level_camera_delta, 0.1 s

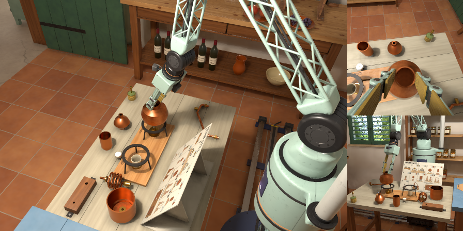R -59 963 1076, -31 92 25, 60 -1 80, 57. Camera 1195, 2 70 72, 100 -3 0

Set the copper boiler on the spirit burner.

R496516493499498501489
